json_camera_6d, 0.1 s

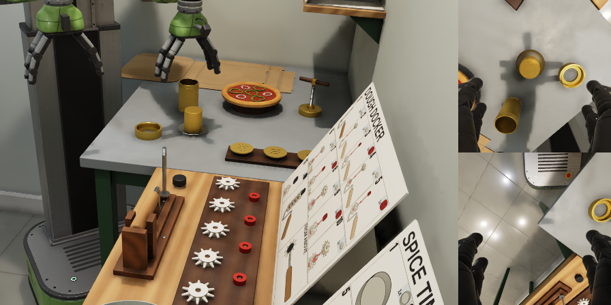R -363 -179 1154, -6 88 47, 86 -20 48, 126, tips 18 -74 147, 18 74 147, -18 74 147, -18 -74 147. L -104 -208 1324, -6 88 46, -86 19 -48, 126, tips 18 74 147, 18 -74 147, -18 -74 147, -18 74 147. Base. Camera 605, 6 -88 -46
{"right": {"position": [-0.363, -0.179, 1.154], "rotation": [-0.514, -0.427, 0.744, 0.856, -0.195, 0.479], "gripper": 0.126, "thumb": [0.018, -0.074, 0.147], "index": [0.018, 0.074, 0.147], "middle": [-0.018, 0.074, 0.147], "ring": [-0.018, -0.074, 0.147]}, "left": {"position": [-0.104, -0.208, 1.324], "rotation": [0.514, 0.426, -0.744, -0.856, 0.195, -0.480], "gripper": 0.126, "thumb": [0.018, 0.074, 0.147], "index": [0.018, -0.074, 0.147], "middle": [-0.018, -0.074, 0.147], "ring": [-0.018, 0.074, 0.147]}, "base": [0.000, 0.000, 0.000]}

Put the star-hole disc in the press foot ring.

{"right": {"position": [-0.363, -0.179, 1.154], "rotation": [-0.514, -0.426, 0.744, 0.856, -0.195, 0.479], "gripper": 0.126, "thumb": [0.018, -0.074, 0.147], "index": [0.018, 0.074, 0.147], "middle": [-0.018, 0.074, 0.147], "ring": [-0.018, -0.074, 0.147]}, "left": {"position": [-0.104, -0.208, 1.324], "rotation": [0.514, 0.426, -0.744, -0.856, 0.195, -0.480], "gripper": 0.126, "thumb": [0.018, 0.074, 0.147], "index": [0.018, -0.074, 0.147], "middle": [-0.018, -0.074, 0.147], "ring": [-0.018, 0.074, 0.147]}, "base": [0.004, 0.002, -0.004]}
